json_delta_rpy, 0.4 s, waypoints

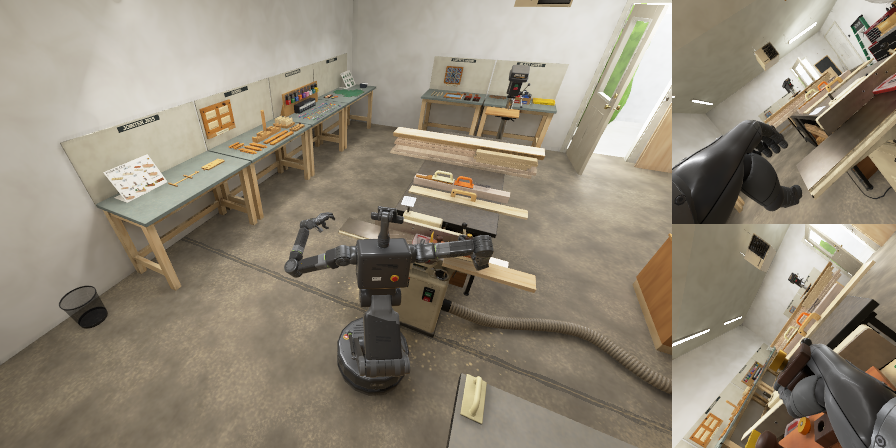R 277 -567 1022, 71 69 13, 69 -72 7, 0, tips 13 47 119, 21 48 124, 3 46 122, -13 47 122, -28 55 109. L 484 284 1012, 43 -45 -78, -54 56 -62, 58, tips 15 -10 124, 21 -83 125, 4 -83 125, -13 -83 121, -27 -86 109. Base. Camera -1254 297 2289, 80 -2 -59, -4 -100 -1

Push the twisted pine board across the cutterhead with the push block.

{"right": {"position": {"x": -43.5, "y": -69.8, "z": -6.9}, "rotation": {"roll": -1.1, "pitch": 3.9, "yaw": -1.9}, "thumb": {"thumb_x": 9.7, "thumb_y": 38.9, "thumb_z": -28.0}, "index": {"index_x": -3.1, "index_y": -25.7, "index_z": -15.9}, "middle": {"middle_x": 2.3, "middle_y": -9.1, "middle_z": -5.9}, "ring": {"ring_x": 0.0, "ring_y": 0.7, "ring_z": 0.0}, "little": {"little_x": 0.7, "little_y": 0.8, "little_z": 0.0}}, "left": {"position": {"x": -0.1, "y": 0.4, "z": -0.1}, "rotation": {"roll": -0.1, "pitch": 0.1, "yaw": 0.0}, "thumb": {"thumb_x": 0.0, "thumb_y": -0.1, "thumb_z": 0.0}, "index": {"index_x": 0.3, "index_y": 0.3, "index_z": 0.0}, "ring": {"ring_x": 0.1, "ring_y": -0.6, "ring_z": -0.1}, "little": {"little_x": 0.1, "little_y": 0.5, "little_z": -0.6}}, "base": {"forward": 0.2, "left": 0.6, "turn_left": 0.0}}
